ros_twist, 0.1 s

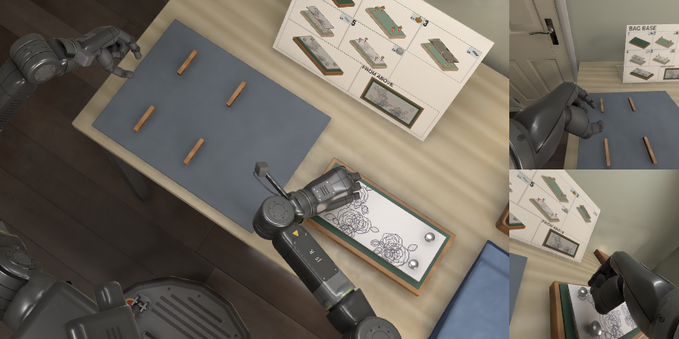R 583 -139 85, 48 -23 -85, 75 -38 53, 0, tips 21 44 80, 17 48 124, 6 43 75, -10 40 66, -22 39 59. L 506 358 192, 16 -55 -82, -96 -27 0, 17, tips 15 -25 125, 15 -69 125, 6 -43 74, -10 -40 66, -21 -39 59. Base. Camera 165 -166 1498, 22 14 -97, 57 -82 1

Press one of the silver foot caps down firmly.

right_twist: {linear: {x: 0.007, y: -0.001, z: -0.002}, angular: {x: 0.00, y: 0.00, z: 0.00}}
right_gripper: {position: 0.000}
right_thumb: {thumb_x: 0.000, thumb_y: 0.000, thumb_z: 0.000}
right_index: {index_x: 0.000, index_y: 0.000, index_z: 0.000}
right_middle: {middle_x: 0.000, middle_y: 0.000, middle_z: 0.000}
right_ring: {ring_x: 0.000, ring_y: 0.000, ring_z: 0.000}
right_little: {little_x: 0.000, little_y: 0.000, little_z: 0.000}
left_twist: {linear: {x: 0.000, y: 0.000, z: 0.000}, angular: {x: 0.00, y: 0.00, z: 0.00}}
left_gripper: {position: 0.017}
left_thumb: {thumb_x: 0.000, thumb_y: 0.000, thumb_z: 0.000}
left_index: {index_x: 0.000, index_y: 0.000, index_z: 0.000}
left_middle: {middle_x: 0.000, middle_y: 0.000, middle_z: 0.000}
left_ring: {ring_x: 0.000, ring_y: 0.000, ring_z: 0.000}
left_little: {little_x: 0.000, little_y: 0.000, little_z: 0.000}
cmd_vel: {linear: {x: 0.000, y: 0.000}, angular: {z: 0.00}}
